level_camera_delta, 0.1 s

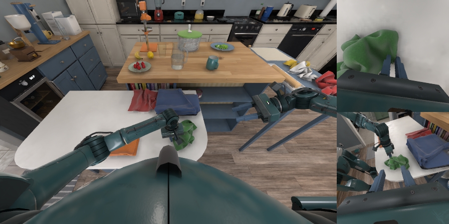R 297 370 313, -86 50 8, 8 -1 100, 44. L 29 587 308, 10 99 2, -98 10 -14, 13. Base. Head 0 49. Camera 1401, 0 75 66, 100 0 0

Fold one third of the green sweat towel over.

R500500500 L500504499499500501494 B500500500
